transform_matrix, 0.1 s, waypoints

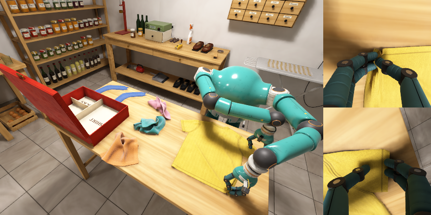R 390 214 18, 1 2 -100, 45 90 2, 28, tips 0 -23 145, 12 22 146, -12 22 146. L 686 137 20, 15 -16 -98, -2 -99 16, 0, tips 0 4 142, 12 -7 144, -12 -7 144. Base. Camera 1116 -7 714, -68 -37 -63, -51 86 5
right matrix: -0.895 0.445 0.011 0.390 0.445 0.895 0.020 0.214 -0.001 0.023 -1.000 0.018; gripper: 0.028; thumb: 0.000 -0.023 0.145; index: 0.012 0.022 0.146; middle: -0.012 0.022 0.146
left matrix: 0.988 -0.015 0.152 0.686 0.010 -0.987 -0.161 0.137 0.153 0.160 -0.975 0.020; gripper: 0.000; thumb: 0.000 0.004 0.142; index: 0.012 -0.007 0.144; middle: -0.012 -0.007 0.144
base: 0.000 0.000 0.000

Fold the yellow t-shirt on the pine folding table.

right matrix: -0.900 0.436 0.010 0.390 0.436 0.900 0.016 0.214 -0.002 0.019 -1.000 0.015; thumb: 0.000 -0.023 0.146
left thumb: 0.000 -0.013 0.131; index: 0.012 0.008 0.137; middle: -0.012 0.009 0.136
